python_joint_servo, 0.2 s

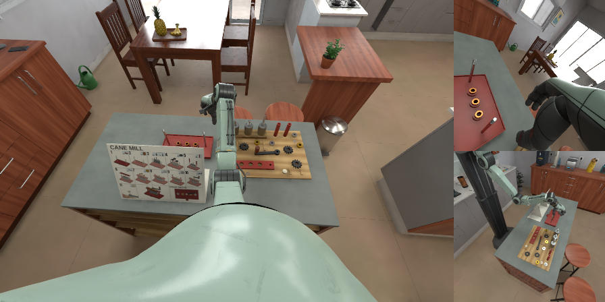R joints -13 36 78 15 -79 -25, 750 222 222, 2 -1 -100, 77 64 1, 59, tips 20 17 148, 31 95 150, 8 96 149, -14 48 79. Torso joints 802. Base. Head 11 56. Camera 100 13 910, 55 11 -83, 19 -98 0
arm.servo_j([-0.222, 0.623, 1.358, 0.270, -1.375, -0.444])
arm.gripper.move(0.059)
arm.move_thumb(0.020, 0.017, 0.148)
arm.move_index(0.031, 0.095, 0.150)
arm.move_middle(0.008, 0.096, 0.149)
arm.move_ring(-0.014, 0.048, 0.079)
torso.move(0.802)
base.move(0.000, 0.000, 0.000)
head.move(0.191, 0.976)

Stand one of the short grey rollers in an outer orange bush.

arm.servo_j([-0.173, 0.642, 1.289, 0.213, -1.309, -0.362])
arm.gripper.move(0.060)
arm.move_middle(0.008, 0.095, 0.149)
arm.move_ring(-0.014, 0.049, 0.079)
